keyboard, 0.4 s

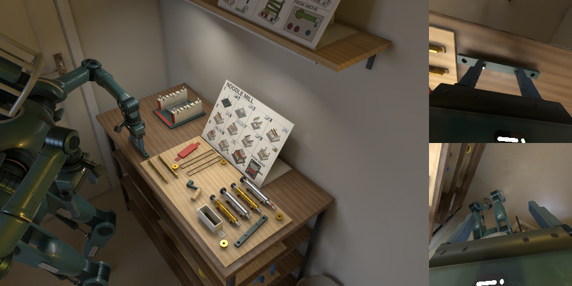R -372 740 627, -1 100 0, -14 0 -99, 110. L -357 1017 1176, 0 100 0, -60 0 80, 70. Base. Camera 1854, 0 65 76, 100 0 0

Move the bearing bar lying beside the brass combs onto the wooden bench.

L> f5 x10
